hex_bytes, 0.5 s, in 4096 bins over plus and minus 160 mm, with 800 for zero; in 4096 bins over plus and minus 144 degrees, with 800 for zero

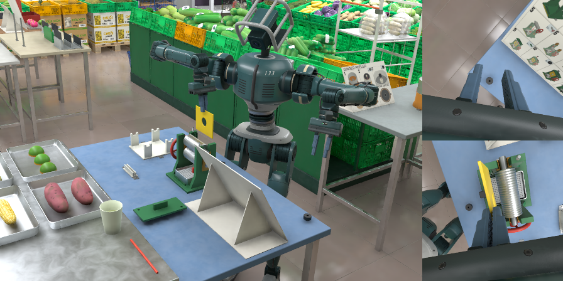R -10 681 1901, 11 98 -16, -84 1 -54, 3. L 409 696 1510, -20 90 -38, -88 1 47, 31. Base. Camera 1861, 1 40 92, 100 -3 0

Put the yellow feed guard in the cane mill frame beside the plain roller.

7A68048B77FD802800FF2800800800800800800B88800800800
